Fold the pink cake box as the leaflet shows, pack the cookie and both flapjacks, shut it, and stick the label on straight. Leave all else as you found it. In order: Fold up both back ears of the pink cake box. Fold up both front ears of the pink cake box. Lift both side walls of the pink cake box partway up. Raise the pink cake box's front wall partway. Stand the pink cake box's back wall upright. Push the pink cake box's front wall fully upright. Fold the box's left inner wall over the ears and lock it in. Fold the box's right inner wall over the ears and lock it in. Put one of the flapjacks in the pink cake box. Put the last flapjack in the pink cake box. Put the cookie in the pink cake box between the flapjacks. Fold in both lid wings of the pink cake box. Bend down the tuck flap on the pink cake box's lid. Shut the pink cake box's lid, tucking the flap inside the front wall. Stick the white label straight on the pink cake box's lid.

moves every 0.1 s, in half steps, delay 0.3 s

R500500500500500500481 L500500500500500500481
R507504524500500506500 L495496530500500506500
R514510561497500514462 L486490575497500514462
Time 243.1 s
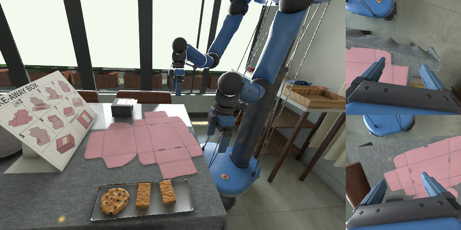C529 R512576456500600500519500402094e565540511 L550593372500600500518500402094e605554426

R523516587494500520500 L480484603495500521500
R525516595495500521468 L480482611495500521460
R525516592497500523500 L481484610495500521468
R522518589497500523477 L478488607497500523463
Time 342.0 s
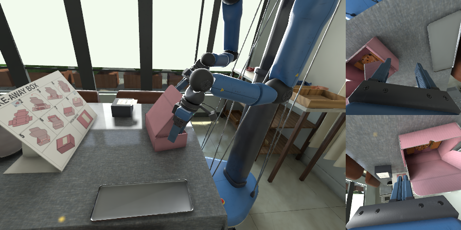C529 R512571453434570474534497406000e598533532 L506592373476597508446494416069e593544390

R511472459495498491500 L417526524510552497500
R511476451497500492500 L433530544507534499500
R511482449497500492500 L447536566506520501500
R512488447495500494500 L454538588505512504500
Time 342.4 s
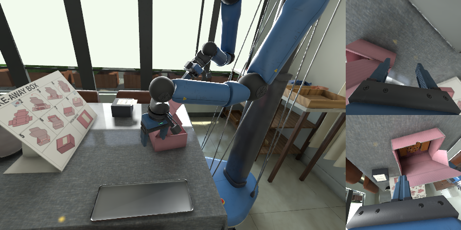C529 R516563446442577472534491406000e591537527 L485597374490596525412504452069e565536382

R510492447496496495500 L463534599502508503500
R505498448499488496500 L474528604
R502502453500484497500 L482520592
R500502464499488498500 L490512566
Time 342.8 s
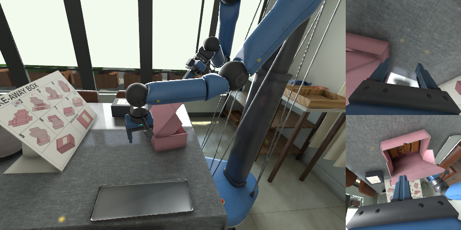C529 R518560435446579470534487407000e583541518 L474605389495595531406505467069e552529385

R501502479500492500500 L495506539
hold
R500500497500498500500 L501500504
hold
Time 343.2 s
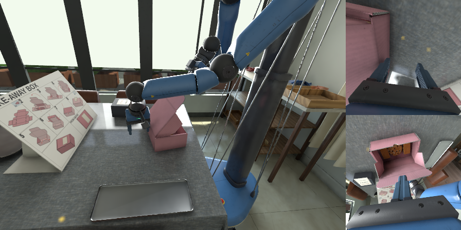C529 R518560426451580465542486410000e580543513 L470608407495595531406505467069e549527392

hold
R481492492 L503500500
R462486484 L507500499
R468498484 L509500498
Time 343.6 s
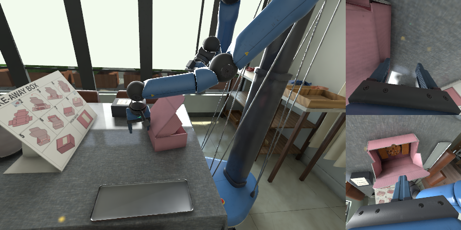C529 R518560425451580464543486411000e580543513 L470609408494595531406505467069e549527392

R487514493 L506500498
R507524502 L506500501
R522528508 L504500502
R527536512
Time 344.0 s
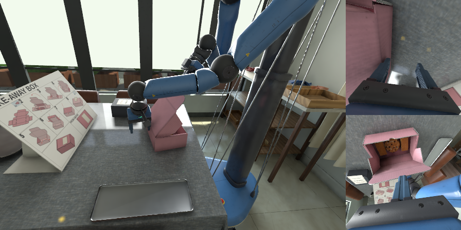C529 R512560422451580464543486411000e578544507 L471609408494595531406505467069e551528392

R527538512
R526540510
R523542510
R519544508
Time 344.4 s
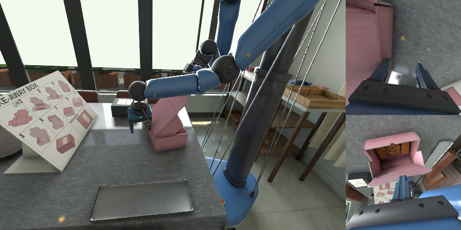C529 R517565424451579464543486411000e580543514 L471608408494595531406504467068e551528392

R514546505
R507548502
R501550502 L504504502502500499503
R493550498 L507504502502500496503
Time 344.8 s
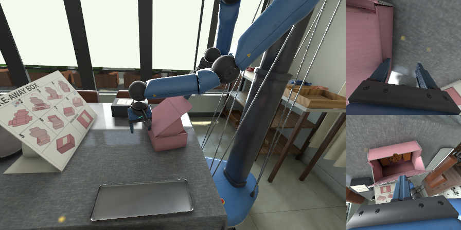C529 R523574426451580464543486411000e581541520 L471608408493595530406504467068e551528392

R486550495
R480546493 L507504502500502497500
R480532493
R492492496
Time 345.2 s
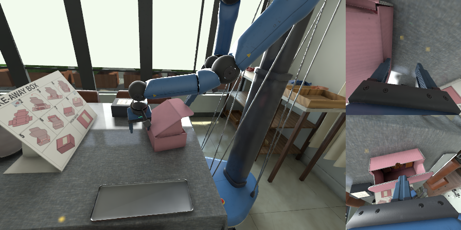C529 R524583427452580464543486411000e582541521 L471608407493595531406504467067e551528392

R503450500 L507496502502500499500
R503432500 L500462500
R499432498 L494428499499500498500
R496446498 L520430507493500498500
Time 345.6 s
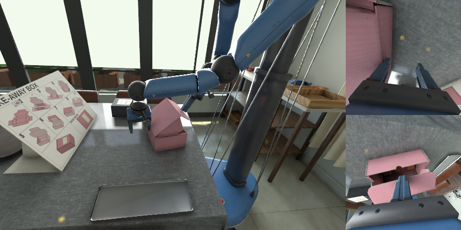C529 R521586426451580464543486411000e582541520 L471608408494595531406504467070e551528392

R494464499 L548454516488500494500
R497482500 L538478513
L514492505496500498500
hold
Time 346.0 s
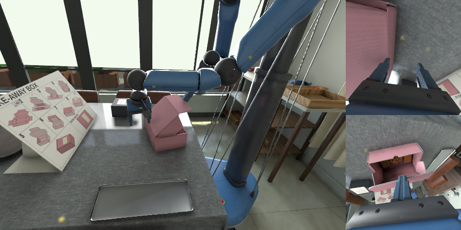C529 R521573426451580464543486411000e581542518 L474596409495596527406505467070e558533393

hold
hold
hold
R494504499500498500500 L500504500
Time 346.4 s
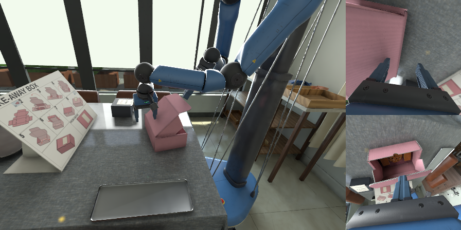C529 R521572426451580464543486411000e581542518 L477594410496597524406505466070e559534394

R488514497 L500508500500498500500
R489538499500498500500 L502506499
R494560499 L502504499
R493562498 L504506502
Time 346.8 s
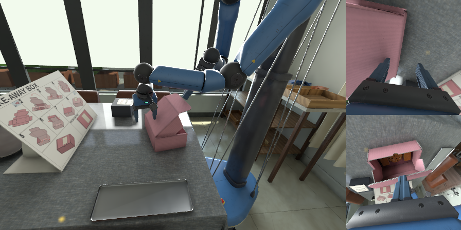C529 R520572425452580464544486411000e582542517 L477595410496597524406505466070e559533394

R486554495 L504506502500500500500
R485548494 L506508501
R486544495 L507508502
R482536493 L507508502
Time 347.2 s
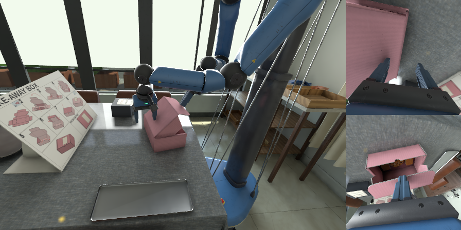C529 R519583425452580464544486411000e582542518 L477595410496597524406505466070e559533394

R478526492 L504508502
R480516493 L504508502
R482508493 L504508502
R491504495 L506510501
